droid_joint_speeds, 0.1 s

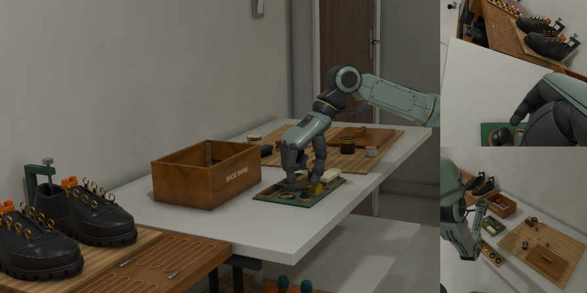R joints -33 10 103 9 -77 -14, 511 345 56, 0 1 -100, 67 75 0, 18, tips 19 30 148, 20 83 150, 8 51 88, -13 48 79. Torso joints 645. Base. Camera 85 1625 481, 44 -87 -24, -90 -44 -5

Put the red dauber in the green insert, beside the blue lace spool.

[0.43, 0.05, 0.19, 0.24, -0.31, -0.34, 0.85, 0.000, 0.000, 0.000, 0.000, 0.000, 0.000, 0.000, 0.000, 0.000, 0.000, 0.000, 0.000, 0.000, 0.000, 0.000, 0.00]
